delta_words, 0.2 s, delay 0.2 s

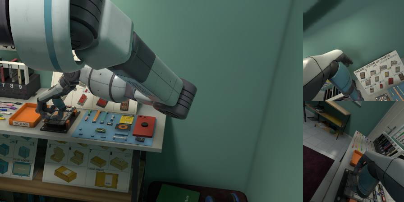R -366 673 1200, 2 100 -1, -98 2 22, 0, tips 24 45 133, 27 70 134, 9 54 93. L -343 197 1367, 0 100 0, -2 0 -100, 119, tips 22 14 152, 30 -130 154, 6 -130 154. Camera 707, 3 42 91, 100 -7 0

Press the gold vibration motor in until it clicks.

R right 1 down 9 tipaway 0 open 1t500499500i500503503m500500500 L down 1 tipaway 0
